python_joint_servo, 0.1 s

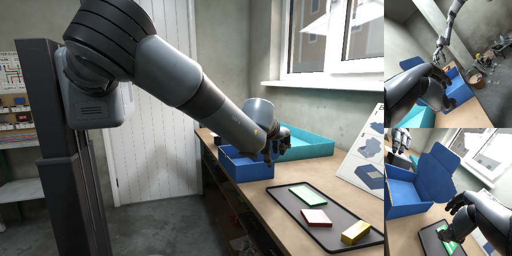R joints 63 85 -95 106 -12 4 97, 584 -210 941, 21 19 -96, 74 61 29, 50, tips 17 13 124, 27 80 125, 6 80 125, -13 40 67. L joints 61 76 -95 86 -7 56 62, 522 196 927, 0 -42 -91, -5 91 -42, 33, tips 16 -22 124, 26 -72 125, 6 -72 125, -13 -40 67. Torso joints 678. Base. Camera 274 -785 1192, 10 97 -23, 99 -12 -6
right.servo_j([1.108, 1.488, -1.654, 1.854, -0.215, 0.073, 1.685])
right.gripper.move(0.050)
right.move_thumb(0.017, 0.013, 0.124)
right.move_index(0.027, 0.080, 0.125)
right.move_middle(0.006, 0.080, 0.125)
right.move_ring(-0.013, 0.040, 0.067)
left.servo_j([1.069, 1.329, -1.656, 1.502, -0.120, 0.974, 1.090])
left.gripper.move(0.033)
left.move_thumb(0.016, -0.022, 0.124)
left.move_index(0.026, -0.072, 0.125)
left.move_middle(0.006, -0.072, 0.125)
left.move_ring(-0.013, -0.040, 0.067)
torso.move(0.678)
base.move(0.000, 0.000, 0.000)

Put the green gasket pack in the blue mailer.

right.servo_j([1.397, 1.428, -1.978, 1.832, -0.099, -0.125, 1.817])
right.gripper.move(0.059)
right.move_thumb(0.017, 0.009, 0.124)
right.move_index(0.027, 0.083, 0.125)
right.move_middle(0.006, 0.084, 0.125)
left.servo_j([1.068, 1.328, -1.657, 1.498, -0.119, 0.977, 1.090])
